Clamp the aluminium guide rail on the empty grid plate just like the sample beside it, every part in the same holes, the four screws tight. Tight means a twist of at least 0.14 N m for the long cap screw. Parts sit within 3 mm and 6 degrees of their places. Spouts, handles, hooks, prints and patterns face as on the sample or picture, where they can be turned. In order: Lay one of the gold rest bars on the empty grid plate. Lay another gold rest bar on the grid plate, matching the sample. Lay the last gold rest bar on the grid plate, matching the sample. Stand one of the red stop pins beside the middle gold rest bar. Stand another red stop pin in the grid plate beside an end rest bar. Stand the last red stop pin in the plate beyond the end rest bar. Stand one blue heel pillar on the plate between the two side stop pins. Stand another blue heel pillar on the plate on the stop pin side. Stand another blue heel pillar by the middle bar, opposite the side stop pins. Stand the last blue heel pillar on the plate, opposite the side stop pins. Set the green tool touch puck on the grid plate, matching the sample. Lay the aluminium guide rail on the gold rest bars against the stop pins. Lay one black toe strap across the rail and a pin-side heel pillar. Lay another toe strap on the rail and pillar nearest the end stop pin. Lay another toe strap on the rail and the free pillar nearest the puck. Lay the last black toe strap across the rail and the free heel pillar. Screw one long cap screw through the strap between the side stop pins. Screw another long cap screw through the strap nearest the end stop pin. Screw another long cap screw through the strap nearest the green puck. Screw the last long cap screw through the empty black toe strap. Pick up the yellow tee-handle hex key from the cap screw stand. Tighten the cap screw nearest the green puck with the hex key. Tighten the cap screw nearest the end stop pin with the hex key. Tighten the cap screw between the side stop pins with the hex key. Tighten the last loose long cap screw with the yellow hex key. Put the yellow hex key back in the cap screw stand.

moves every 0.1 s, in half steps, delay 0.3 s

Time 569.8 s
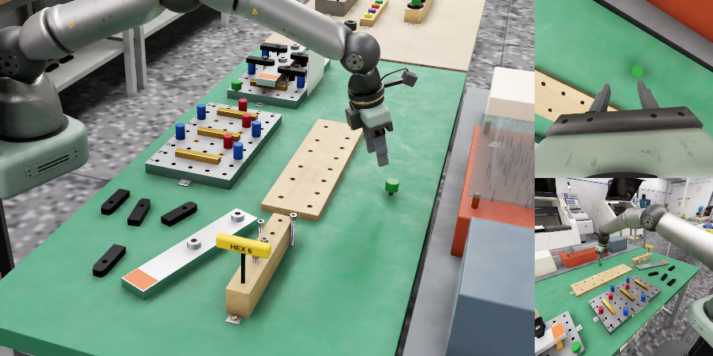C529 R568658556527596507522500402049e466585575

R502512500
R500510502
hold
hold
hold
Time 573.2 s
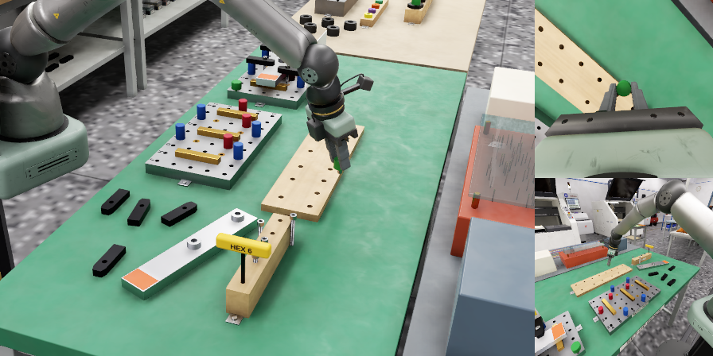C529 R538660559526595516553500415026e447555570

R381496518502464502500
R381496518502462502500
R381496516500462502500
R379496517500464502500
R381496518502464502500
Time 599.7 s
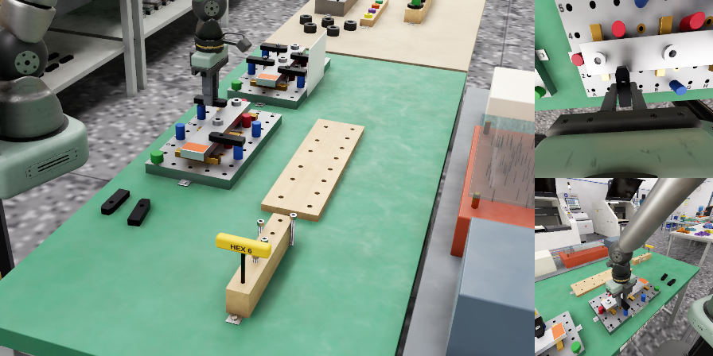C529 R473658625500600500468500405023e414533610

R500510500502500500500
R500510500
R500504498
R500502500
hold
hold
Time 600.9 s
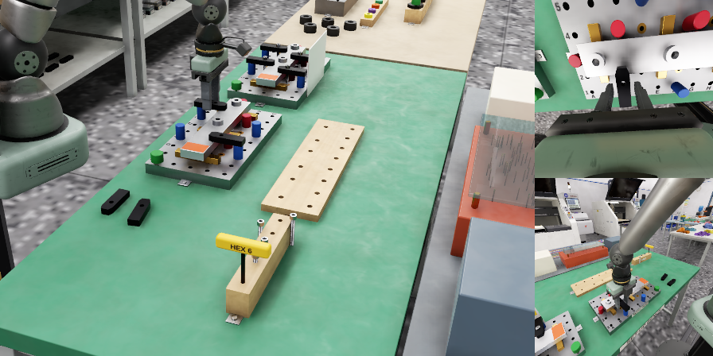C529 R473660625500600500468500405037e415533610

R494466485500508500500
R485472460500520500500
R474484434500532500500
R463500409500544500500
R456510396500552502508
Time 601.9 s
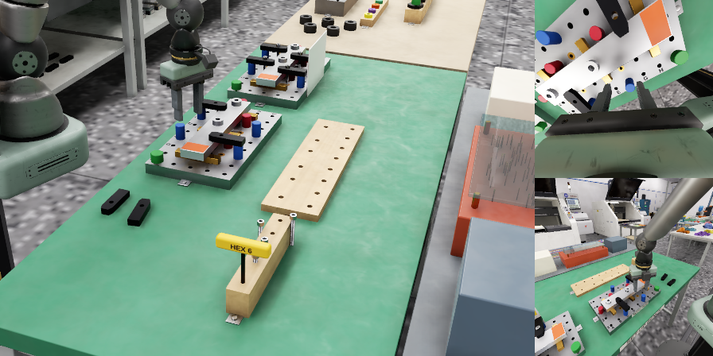C529 R460656592500600501423501436045e404527597

R447512387500554502500
R447514389498554502500
R447514389498554500500
R445512390500554500500
R446514395500552502500
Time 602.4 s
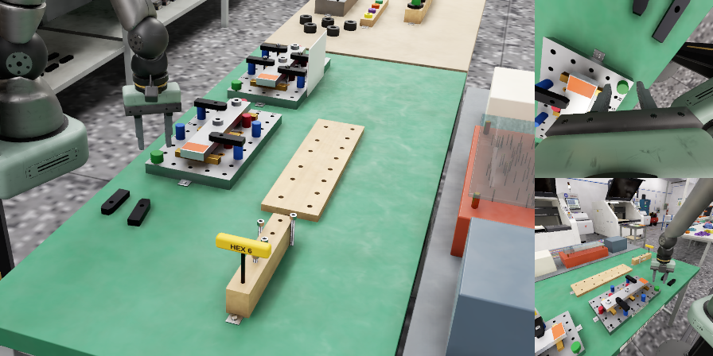C529 R446659561500600500401500484045e403526588

R450520401498548502500
R462524429498536502500
R482528468
R497526494
R502516500
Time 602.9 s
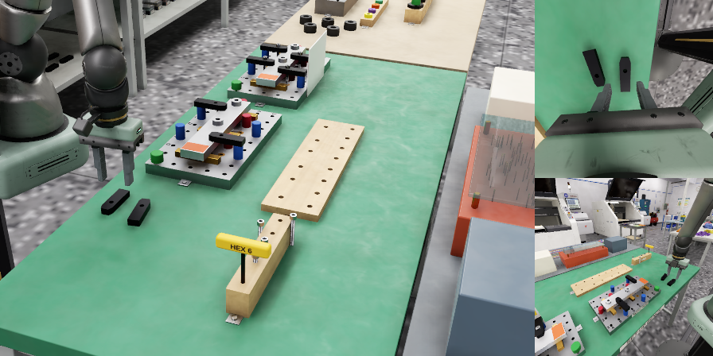C529 R432664534500600501405500530045e412529579

R502508500
hold
hold
hold
R500512500
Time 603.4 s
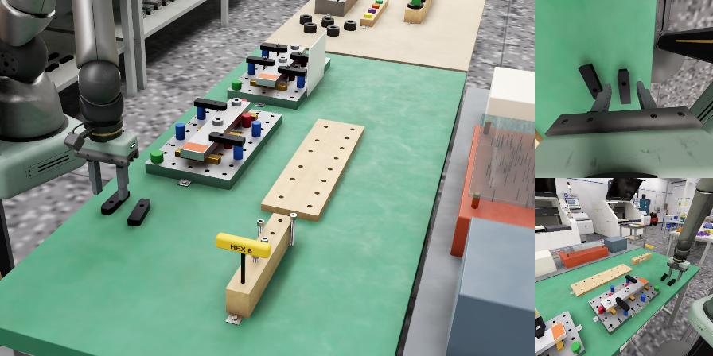C529 R432668533500600500405500531045e416531576

R500524500
R500528500
R500526500
R500516500
hold
hold
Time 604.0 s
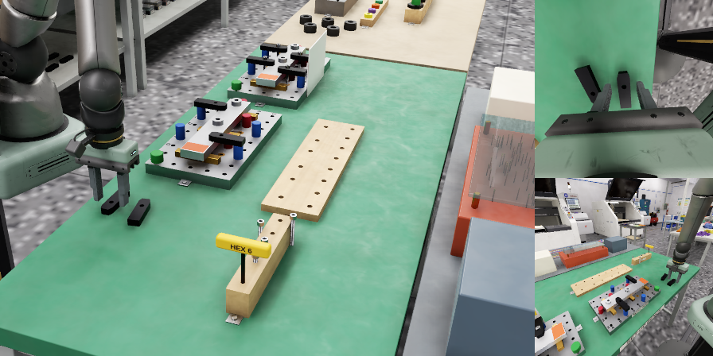C529 R432673533499600500405499531045e421534572

R500500500500500498460
R500500500500500500460
R500500500500500500470
hold
hold
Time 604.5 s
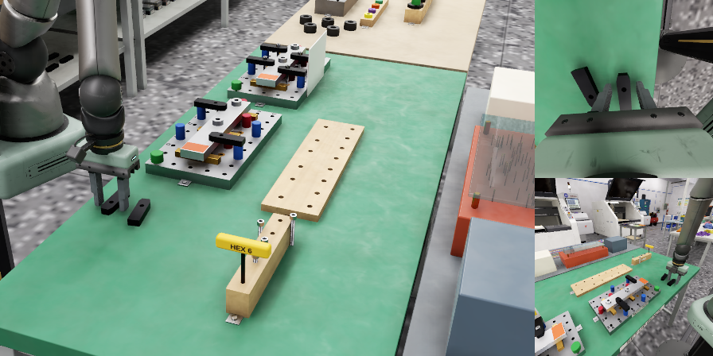C529 R432675533500600500405500531023e421534571

hold
R500484500
R501466504500498500500
R510460519500486500500
R521460539500472500500
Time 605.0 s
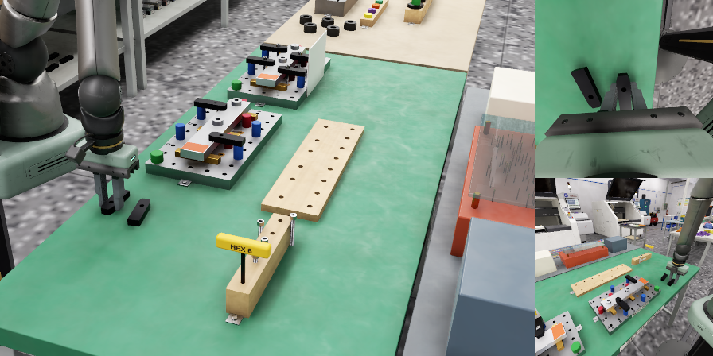C529 R432674533500600500405500531023e420534572

R537466563500456500500
R545474580500444500500
R550478589500436500500
R551478593500434500500
R553478593502434500500
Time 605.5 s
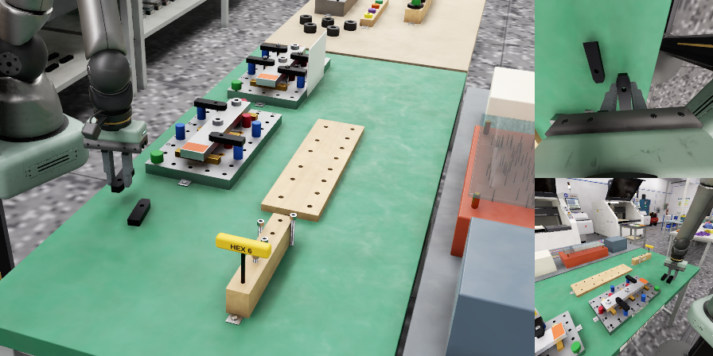C529 R438664544500600500400500505023e409528584

R553478593502434500500
R551478591500434500500
R551478593500434500500
R551478591502434500500
R550480587502438500500
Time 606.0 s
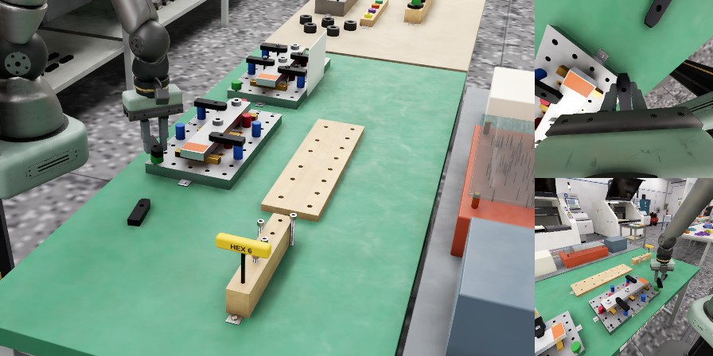C529 R452658570500600500417500444023e403526591

R543490578502446500500
R535502563500456500500
R520514535500474498500
R507520511
R500514500502500500500
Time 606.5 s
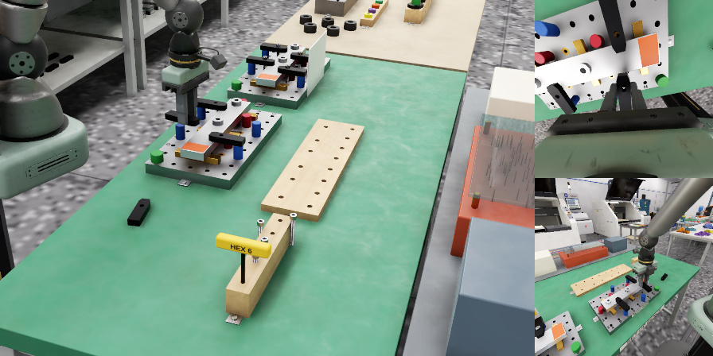C529 R465654593500600500461500408023e407528597

R500508498
R500504498
hold
hold
R500504500
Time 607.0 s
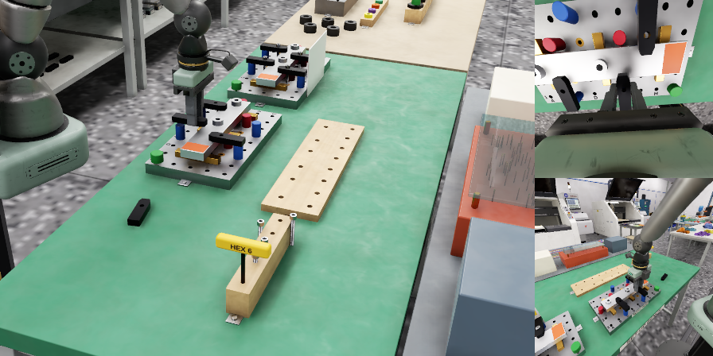C529 R467658596500600500468500405023e410529598

R500510500
R500510500
R500506500
hold
hold
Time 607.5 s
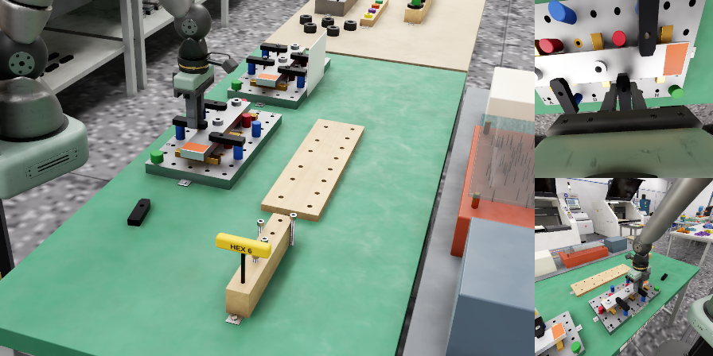C529 R467660596500600500468500405023e412530599

R500502500500500500513
hold
hold
hold
R500490498
R500472498
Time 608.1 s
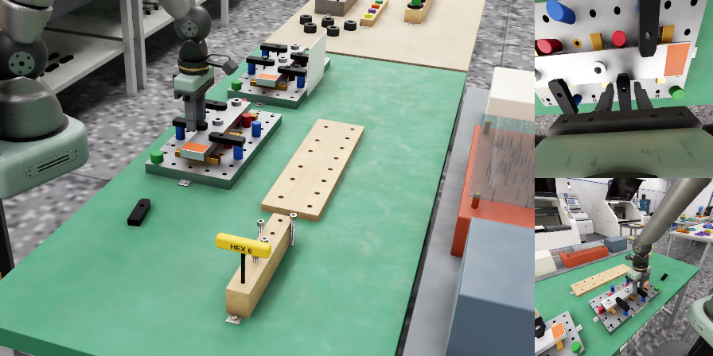C529 R467660596500600500468500405036e412530599

R496466487500508500500
R489472462500522500500
R480488433500540500500
R471504406500556500500
R467514391500564500509
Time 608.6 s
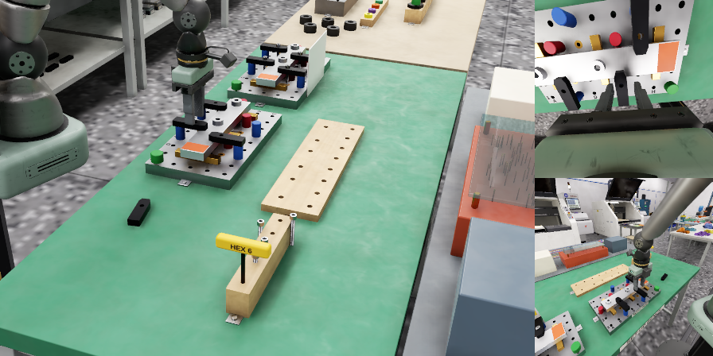C529 R466654592500600500461500408036e406527596

R466516385500566500500
R466518385498568500500
R466518385498568502500
R466518385500568502500
R466516383500568500500
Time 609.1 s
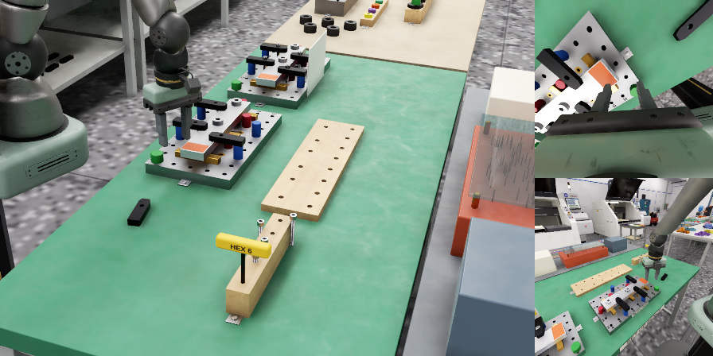C529 R457657563501600500416501446045e408527589

R465518389498564500500
R470522400498560500500
R479526429500542500500
R490530467500518500500
R499526494498504500500
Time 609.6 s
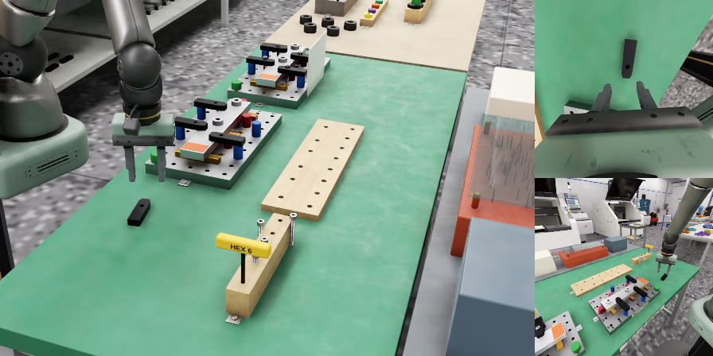C529 R448663532500600500400500507045e420533580

R502516502
R500508502
hold
hold
hold
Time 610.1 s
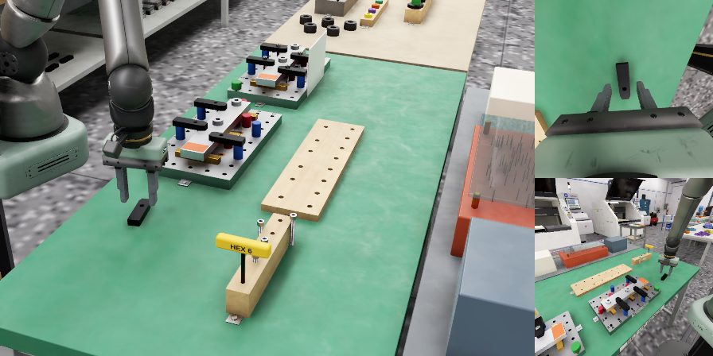C529 R447668528500600500401500516045e425536576

R500512500
R500524500
R500528500
R498526502
R498516500
hold
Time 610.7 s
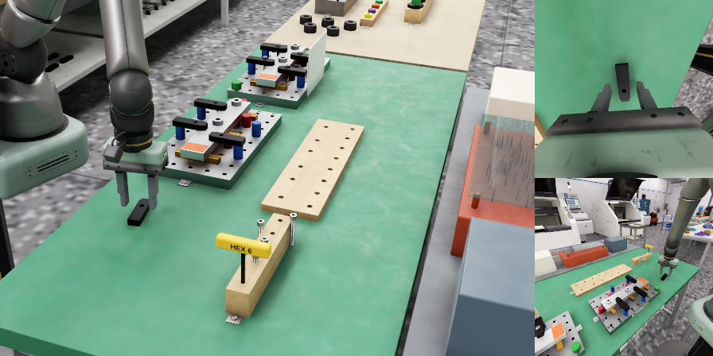C529 R447672528500600500401500515045e428538573

hold
R502500500500500500460
R500500500500500500460
R500500500500500500460
R500500500500500500478
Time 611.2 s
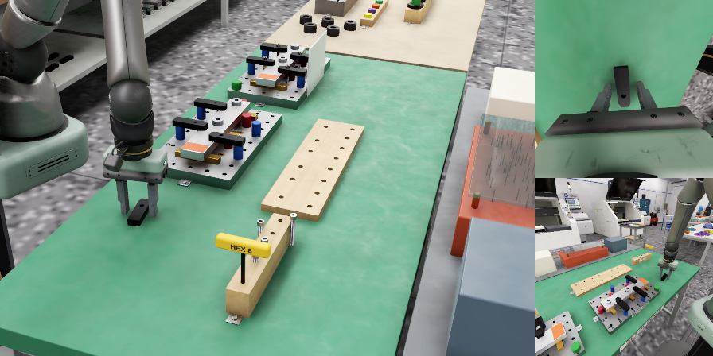C529 R446675528500600500401500515045e429539572

hold
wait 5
R500482500
R500460500
R500442502
R503434504500498500500
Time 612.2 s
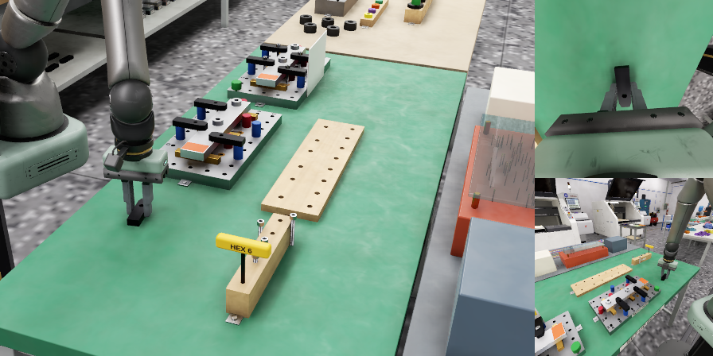C529 R446673528500600500401500515023e428538573

R513442522500488500500
R525460543500478500500
R542478568500466500500
R554488585500456500500
R559492596500452500500
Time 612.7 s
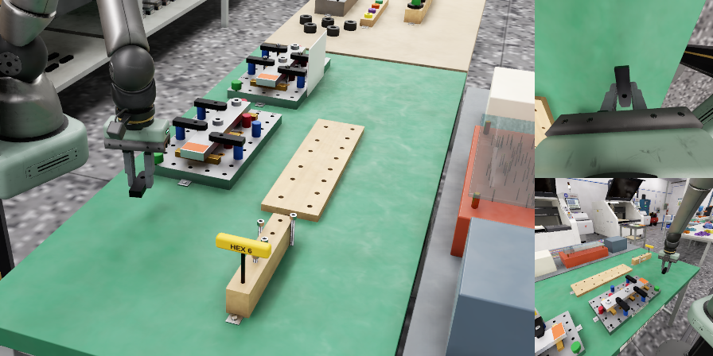C529 R449658533500600500400500506023e416531582

R560492598502450500500
R560492598502450500500
R558492598500450500500
R558492598500452500500
R560492598500452500500
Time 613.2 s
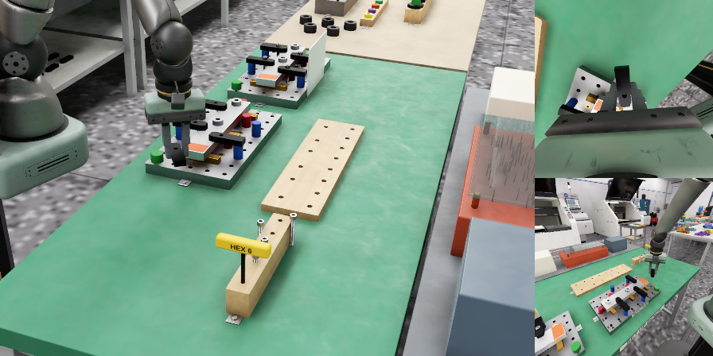C529 R465656559500600500408500461023e414530591

R560492598500450500500
R558492598502450500500
R558492598502450500500
R559494596500452498500
R553500589500456498500
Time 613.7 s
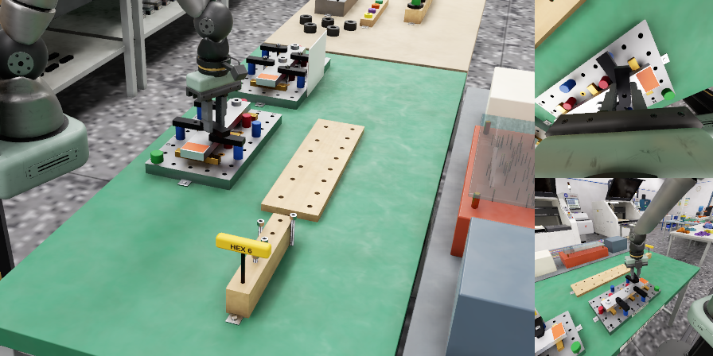C529 R482654586499600500436499423023e418532600

R543508574502462500500
R525518541502478500500
R509522511
R502516498
R500510498
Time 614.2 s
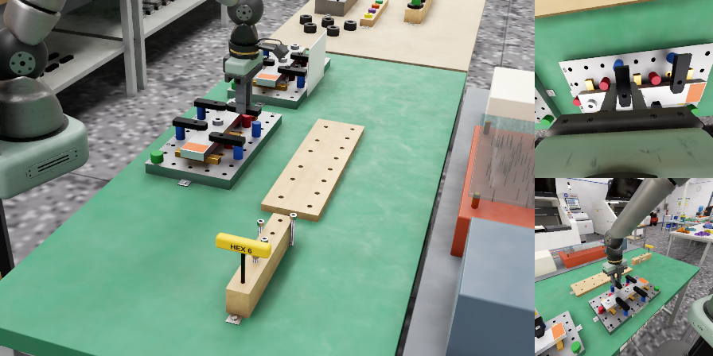C529 R494656607499600500468500405023e426538607

hold
hold
hold
R500504500
R500510500
R500510500498500500500
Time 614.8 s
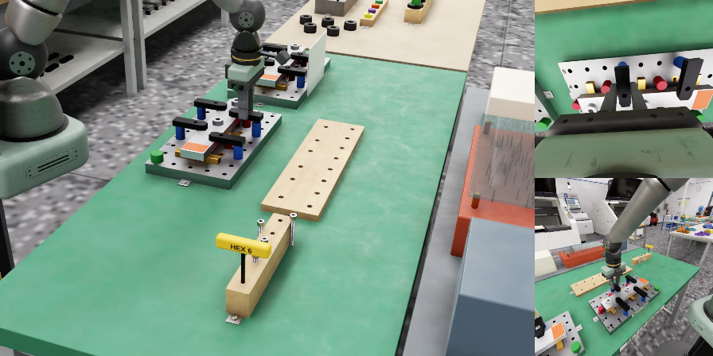C529 R494658607500600500468500405023e427539607

R498506500
hold
R500500500
hold
hold
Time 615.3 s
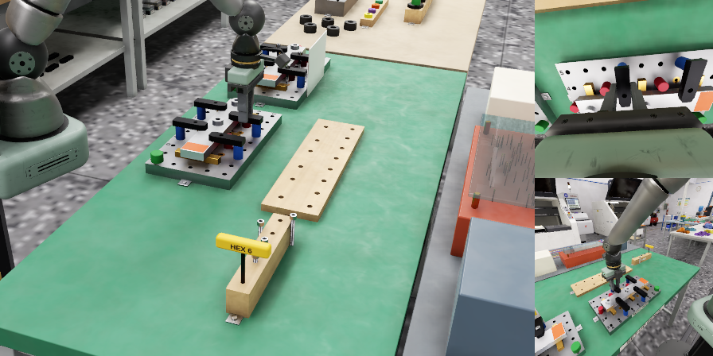C529 R494660607500600499468500405023e428540608

hold
R500502500500500500514
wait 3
R500496500
R500482500
R500468496500498500500
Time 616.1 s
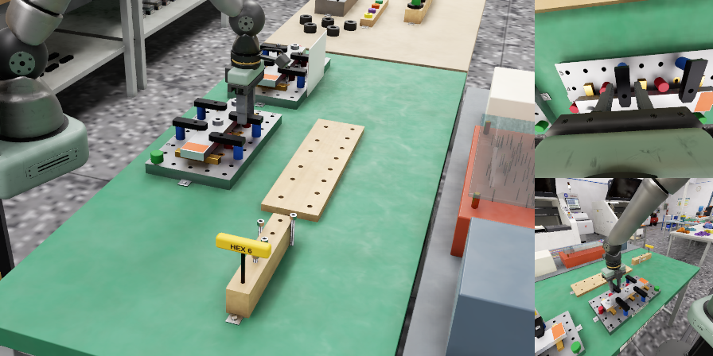C529 R494660607500600500468500405037e428540608

R505464476500490500500
R512470449500478500500
R520482422500466500500
R524490402500456500497
R527496393500452500500
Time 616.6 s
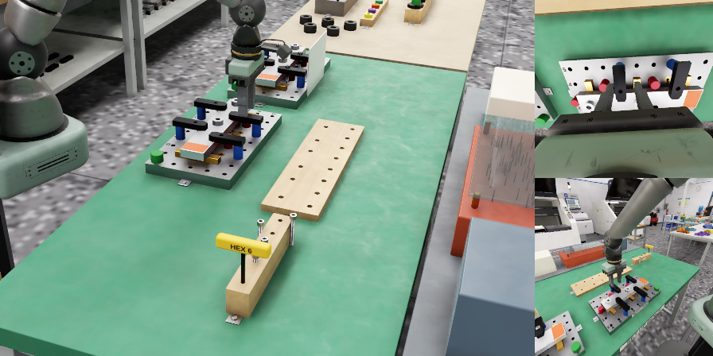C529 R496653602500600499476500403037e426537604

R528496391500452500500
R526498390500450500500
R526498388500450500500
R528496391500450500500
R528496391500450500500
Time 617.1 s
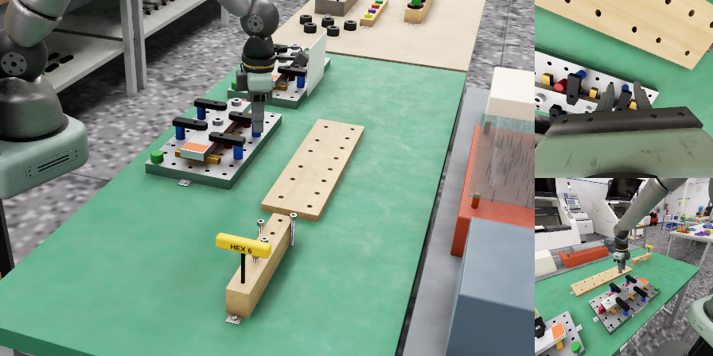C529 R503651573500600500521500402034e432539589

R526498390500450500500
R526498390500450500500
R528496391500450498500
R528496389500450498500
R526498390498450500500
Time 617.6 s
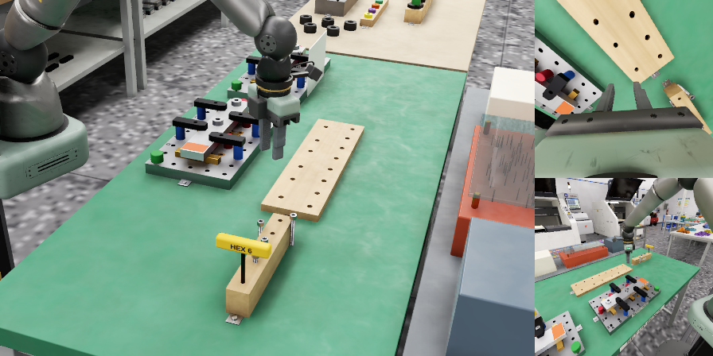C529 R510651542500600500564501423034e439546572

R527500393498452500500
R524506402500456500500
R520514420500464500500
R512520455498480498500
R503522488
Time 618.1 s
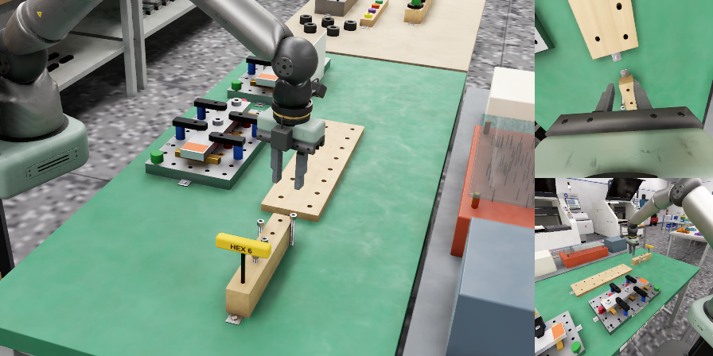C529 R518650512499600500592501460034e445559553

R500516500500498500500
R500512500500500500500
hold
hold
hold
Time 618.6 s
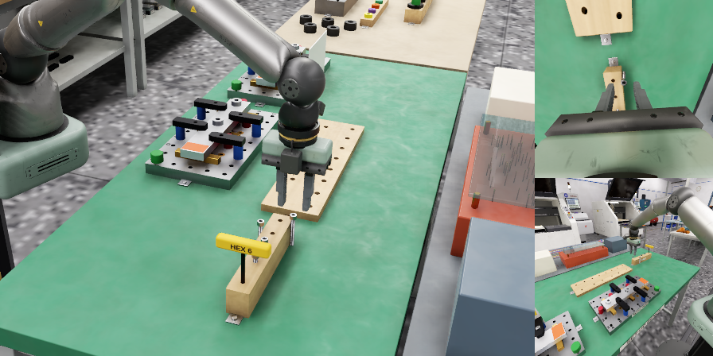C529 R519655506500600500595500469034e446564549

hold
R500510500
R500522502
R500524502
R500520500
R498512500
